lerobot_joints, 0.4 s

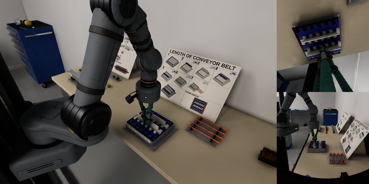R joints 40 -67 20 130 -8 34 -35, 428 30 72, 0 1 -100, 80 -60 -1, 9. Torso joints 778. Base. Camera 188 -461 589, 31 78 -55, 93 -38 -1
{"j1.pos": 39.7, "j2.pos": -66.9, "j3.pos": 20.1, "j4.pos": 130.4, "j5.pos": -7.6, "j6.pos": 33.8, "j7.pos": -35.4, "grip.pos": 7, "t1.pos": 777.7, "forward.pos": 0.0, "left.pos": 0.0, "turn_left.pos": 0.0}

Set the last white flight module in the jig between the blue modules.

{"j1.pos": 38.7, "j2.pos": -67.3, "j3.pos": 20.9, "j4.pos": 130.8, "j5.pos": -9.6, "j6.pos": 32.6, "j7.pos": -31.6, "grip.pos": 0, "t1.pos": 777.8, "forward.pos": -0.1, "left.pos": 0.1, "turn_left.pos": 0.0}
